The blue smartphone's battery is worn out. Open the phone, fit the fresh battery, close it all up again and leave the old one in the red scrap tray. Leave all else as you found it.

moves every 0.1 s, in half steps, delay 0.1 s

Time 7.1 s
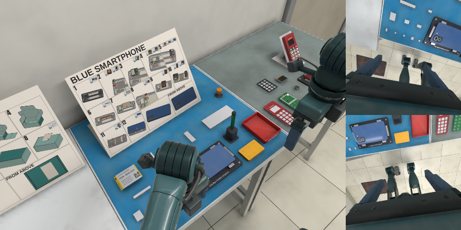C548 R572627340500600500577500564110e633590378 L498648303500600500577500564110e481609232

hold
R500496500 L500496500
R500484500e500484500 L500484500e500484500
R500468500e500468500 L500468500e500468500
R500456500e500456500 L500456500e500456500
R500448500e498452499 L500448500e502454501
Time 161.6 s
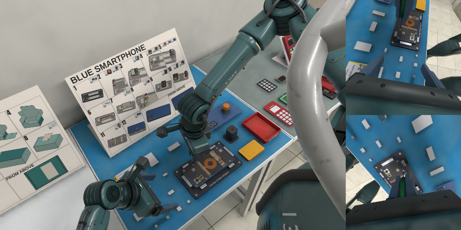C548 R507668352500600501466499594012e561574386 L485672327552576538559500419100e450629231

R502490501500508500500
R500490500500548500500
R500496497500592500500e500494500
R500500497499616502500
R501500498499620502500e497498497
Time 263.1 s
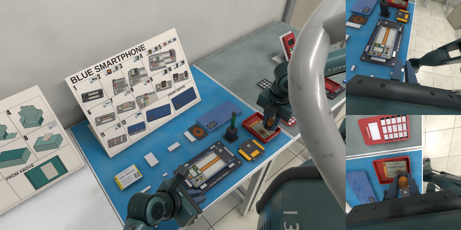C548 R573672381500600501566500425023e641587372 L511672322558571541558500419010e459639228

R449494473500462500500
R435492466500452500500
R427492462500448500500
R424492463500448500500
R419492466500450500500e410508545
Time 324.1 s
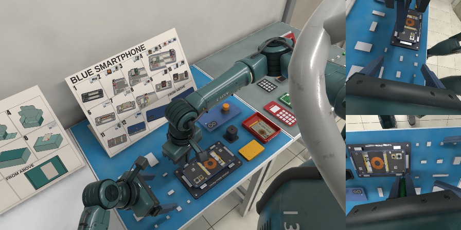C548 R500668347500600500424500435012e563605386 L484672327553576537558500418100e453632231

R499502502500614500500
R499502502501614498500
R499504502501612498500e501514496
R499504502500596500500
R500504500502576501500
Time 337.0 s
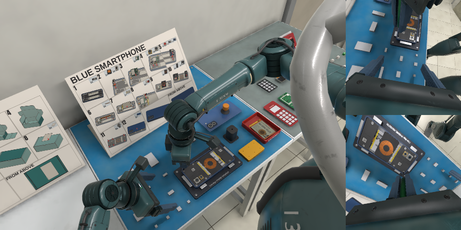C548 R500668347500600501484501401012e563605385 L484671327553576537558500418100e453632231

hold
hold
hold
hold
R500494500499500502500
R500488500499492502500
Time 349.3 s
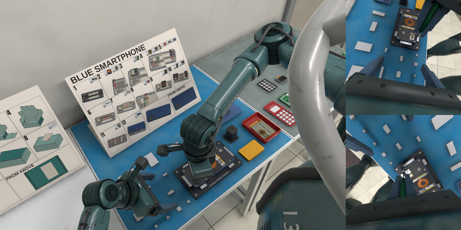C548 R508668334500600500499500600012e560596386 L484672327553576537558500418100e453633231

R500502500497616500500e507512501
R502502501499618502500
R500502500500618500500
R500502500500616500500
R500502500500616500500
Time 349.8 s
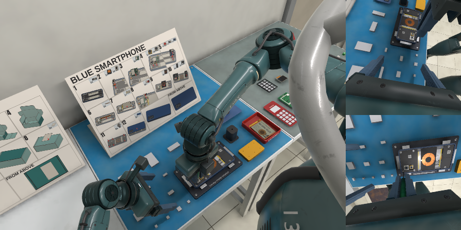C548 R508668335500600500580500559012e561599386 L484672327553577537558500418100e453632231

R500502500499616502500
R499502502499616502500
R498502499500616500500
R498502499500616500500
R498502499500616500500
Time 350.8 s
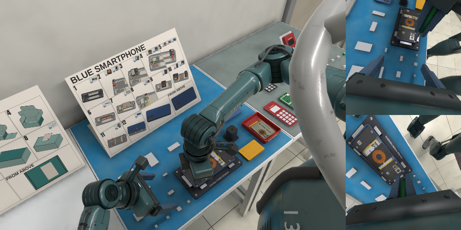C548 R509668334500600500501500400012e565611384 L484671327553576537558500418100e453632231

R499502502500616500500
R499502502500616500500
R499502502500614500500
R499502502501614498500e504520493
R499502502501616498500
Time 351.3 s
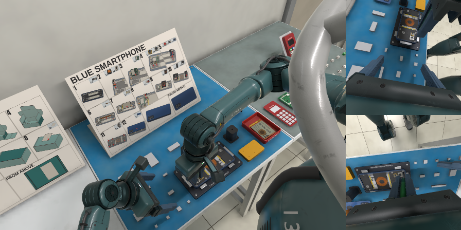C548 R508668334499600499420499441012e566617382 L484672327553576537558500418100e453632231

R499504502500616500500
R500504500500612500500
R503502500500596500500
R503502500498576499500
R500502500498544499500
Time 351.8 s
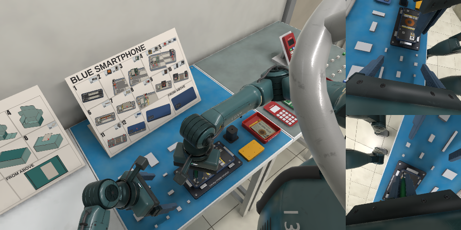C548 R508668334499600500406499535012e568623380 L484672327553576537558500418100e453632231

hold
R501502498
hold
R501500498
R501494498
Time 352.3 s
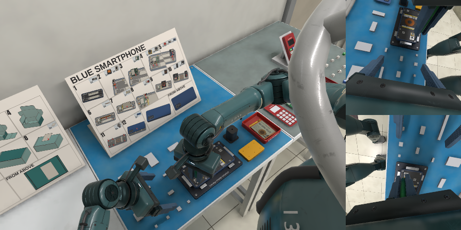C548 R508668334500600500415500553012e568625379 L484672327553576537558500418100e453632231

R501490498500492500500
R500490500500452500500
R500496500500406500500
R500498500500384500500
R500500500500380500500
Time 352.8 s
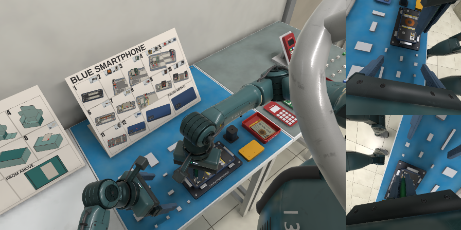C548 R508667334500600500402500521012e567622380 L484672327553576537558500418100e453632231

R500500500500382500500
R500500500500380500500e494468513
R500498500502380501500
R500498500500380500500
R500500500500380500500
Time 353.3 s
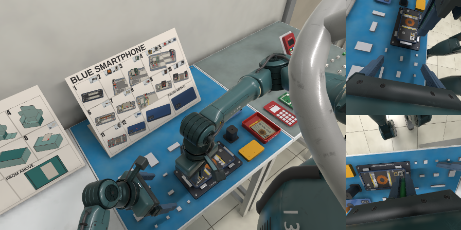C548 R509667334500600500445500417012e565613384 L484672327553576537558500418100e453632231

R500500500500380500500
R500500500500380500500
R500500500500380500500
R500500500500380500500
R500498500500380500500
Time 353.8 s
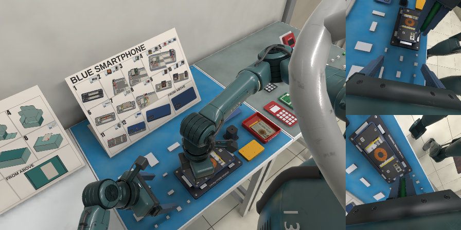C548 R509667334500600500539500408012e564609385 L484672327553576537558500418100e453632231

R502498501500380500500
R500498500500380500500
R499500502500380500500e493474505
R499502502500382500500
R499500502500380500500
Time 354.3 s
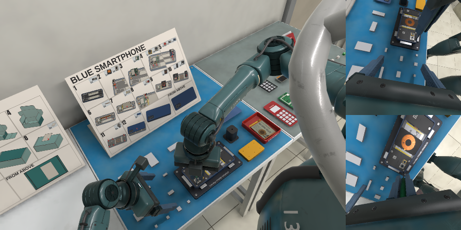C548 R508667335499600500600501502012e562602386 L484672327553576537558500418100e453632231

R498500499500380500500
R498500499500380500500
R498498499500380500500
R500500500501380498500
R500500500500380500500
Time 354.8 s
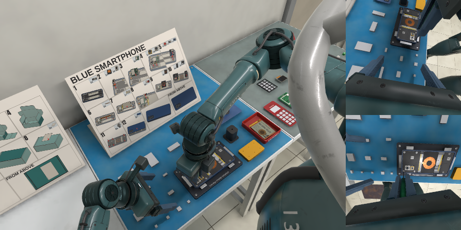C548 R508667334500600500554501584012e561598386 L484672327553576537558500418100e453632231

R501500498500380500500e494480500
R500502500502388501500
R500506500502428501500
R500510500500472500500
R500508500
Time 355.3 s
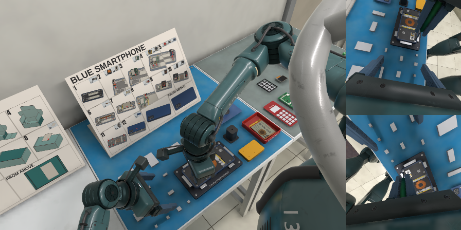C548 R508667334500600500462500593012e559594386 L484672327553576537558500418100e453632231

R501504498500508500500
R500502500500548500500
R500502500500590500500
R500502500498612499500
R500502500499614502500
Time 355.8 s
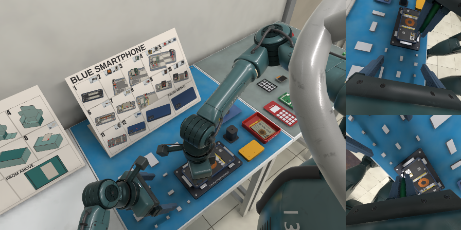C548 R508668334500600501502499600012e560597386 L484672327553576537558500418100e453632231

R500502500499616502500e507514501
R500502500499616502500
R500502500497616500500
R500502500499616502500
R500502500500616500500
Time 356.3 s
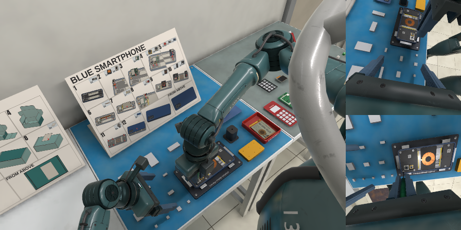C548 R508668334500600500582500558012e561601386 L484672327553576537558500418100e453632231

R498502499500616500500
R498502499499618502500
R499502502499618502500
R499502502499616502500
R499502502500616500500e505516497
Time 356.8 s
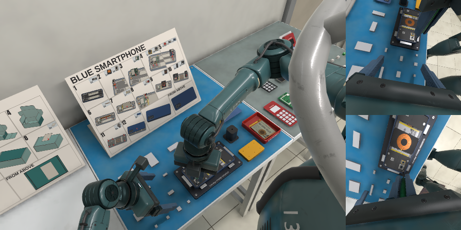C548 R509668334500600500591500458012e563606385 L484671327553576537558500418100e453632231

R499502502500618500500
R500502500500616500500
R500502500502616501500
R500502500502616501500
R499502502500614500500
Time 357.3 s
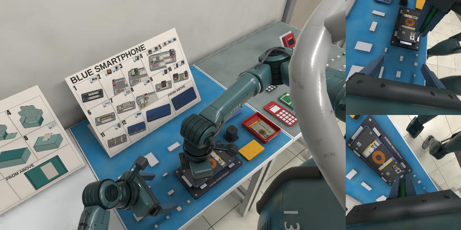C548 R509668334500600500509500400012e565612384 L484672327553577537558500418100e453632231

R499502502500614500500
R500502500500616500500
R500502500500616500500
R500502500500616500500
R500502500501616498500e502524488
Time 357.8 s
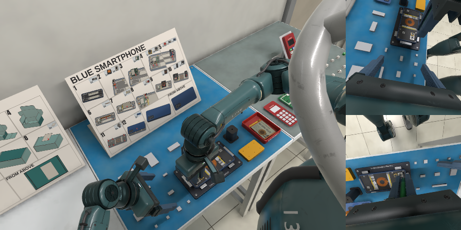C548 R509668334499600500418499442012e567619382 L484672327553576537558500418100e453632231

R500502500501614498500
R499502502498612499500
R499502502498596499500
R499502502500576500500
R500502500500542500500
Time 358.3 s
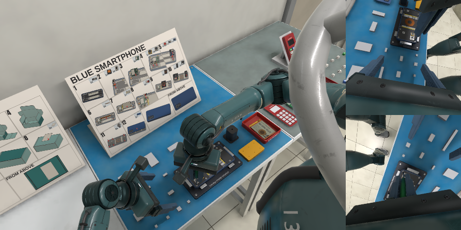C548 R508668334500600500407500537012e568625378 L484672327553576537558500418100e453632231

R500502500500516500500
hold
hold
R500494500
R500488500500490500500
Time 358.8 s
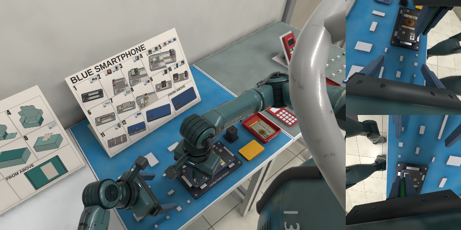C548 R508668334500600500416500555012e568627377 L484672327553576537558500418100e453632231

R500490500500450500500
R500496497500406500500
R500498500500384500500
R500500500500382500500
R502500501500382500500
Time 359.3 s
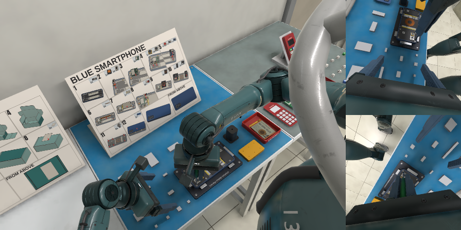C548 R508667334500600500400500491012e567621380 L484672327553576537558500418100e453632231

R502500501500380500500e494466516
R500500500499380502500
R500500500500380500500
R501500498500378500500
R500500500500380500500
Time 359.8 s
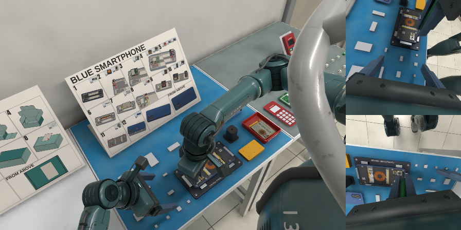C548 R509667334500600500452500412012e565615383 L484672327553576537558500418100e453632231

R502498501500380500500
R502498501500380500500
R502498501499380502500
R500500500499380502500
R500500500500380500500
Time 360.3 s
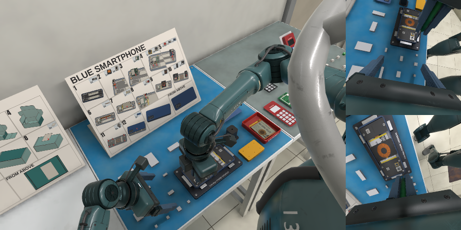C548 R509666334500600500564500424012e564608385 L484672327553576537558500418100e453632231

R500500500500378500500e487470503
R498500499500380500500
R499500502502380501500
R500500500500380500500
R500500500500380500500
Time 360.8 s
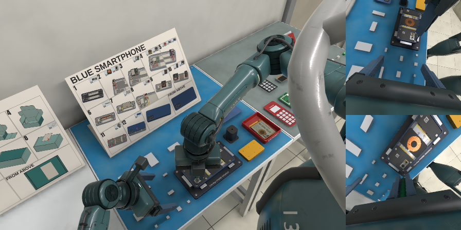C548 R509667334499600500599501512012e562602386 L484672327553576537558500418100e453632231

R498500499500380500500
R500500500500380500500
R498500499500380500500
R500500500500380500500
R500500500502378501500
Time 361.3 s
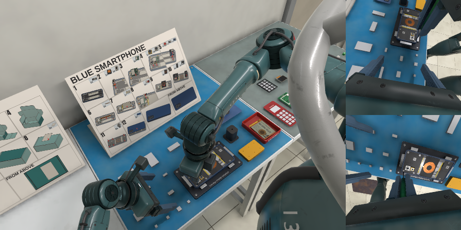C548 R508667334500600499536501593012e561598386 L484672327553576537558500418100e453632231

R501502498502388501500
R498506499500428500500
R498510499500472500500
R500508500
R502504501500508500500
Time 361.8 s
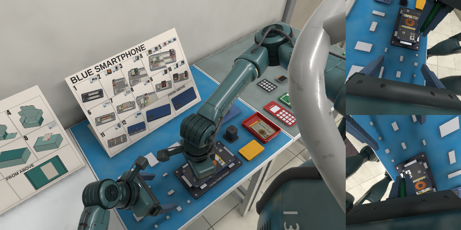C548 R508668334500600500461500592012e560596386 L484672327553576537558500418100e453632231

R502502501500548500500
R502502501500590500500e503508500
R502502501498610499500
R502502501498614499500
R502504501498614499500
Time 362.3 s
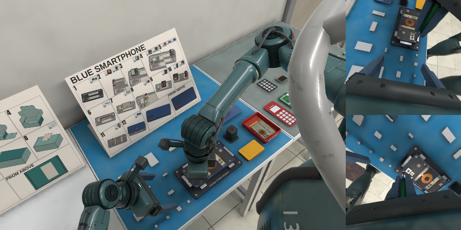C548 R508668334499600500513500599012e561598386 L484672327553576537558500418100e453632231

R502504501500616500500
R502502501498616499500
R502502501498616499500
R501504498498616499500
R501502498500614500500
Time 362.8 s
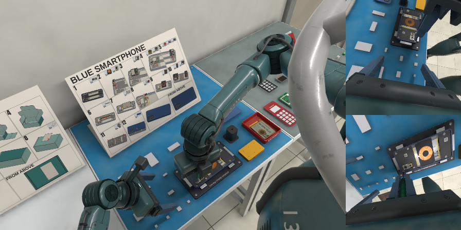C548 R508668334499600500593501538012e563603386 L484672327553576537558500418100e453632231

R501502498500614500500
R501502498498616499500
R500502500498616499500e505518497
R500502500500614500500
R500502500500614500500
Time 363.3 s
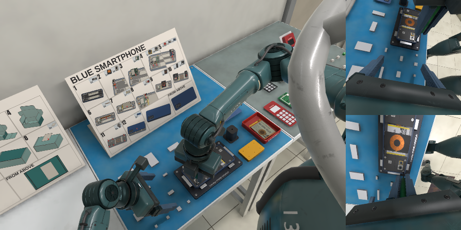C548 R509668334500600500573500431012e564609385 L484672327553576537558500418100e453632231

R498502499500616500500
R498502499500616500500
R498502499500616500500
R500502500500616500500
R500502500500616500500
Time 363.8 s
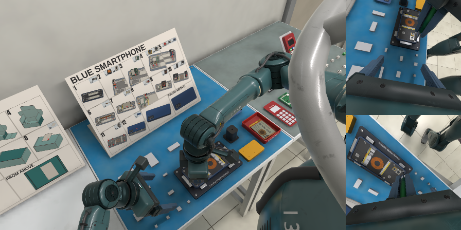C548 R509668334500600500487500401012e565615383 L484672327553576537558500418100e453632231

R500502500500614500500
R500504500500614500500
R499502502500616500500
R497502500500616500500e505522488
R497502500500614500500
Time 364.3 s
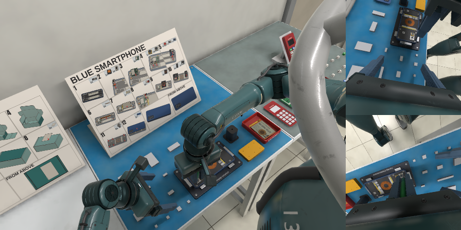C548 R509668334500600500408500462012e568622380 L484671327553576537558500418100e453632231

R499502502500612500500
R500502500500596500500
R500504500501576498500
R500504500501544498500
hold
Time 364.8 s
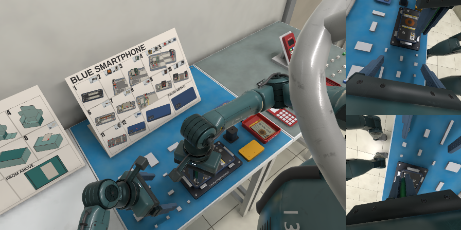C548 R508668334500600500415500553012e568628376 L484672327553576537558500418100e453632231

hold
hold
R502496501
R500488503500490500500
R500488503500450500500
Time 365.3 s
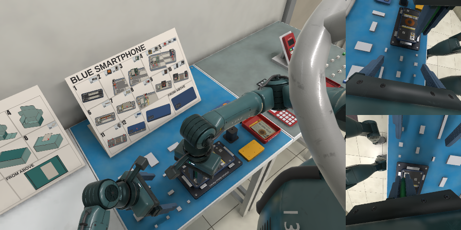C548 R508668334500600500416500555012e569629376 L484672327553576537558500418100e453632231

R500494500500406500500
R500498500500384500500
R500500500500382500500
R500500500500380500500
R501500498500380500500
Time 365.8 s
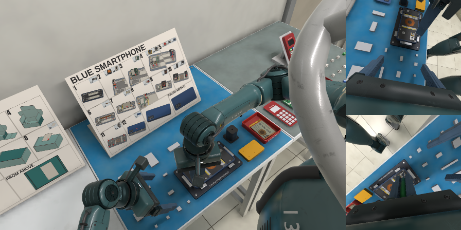C548 R509667334500600500408500460012e567621381 L484672327553576537558500418100e453632231

R500500500500380500500
R500500500499380502500
R500500500500380500500
R500498500500380500500
R498498499500378500500
